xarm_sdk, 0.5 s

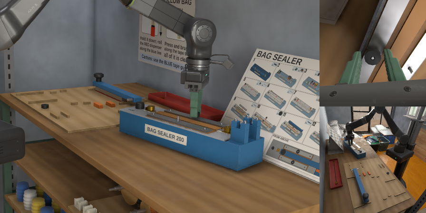R 549 -399 98, 0 0 -100, -90 -44 0, 35. Base. Camera -607 -1275 461, 73 64 -24, 67 -75 4
arm.set_servo_cartesian([549.0, -399.4, 98.4, 179.9, -0.2, -64.2])
arm.set_gripper_position(271)
base.move(0.0, 0.0, 0.0)

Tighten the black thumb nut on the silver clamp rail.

arm.set_servo_cartesian([548.4, -399.4, 98.3, 180.1, -0.1, -70.1])
arm.set_gripper_position(1)
base.move(0.1, 0.0, 0.0)
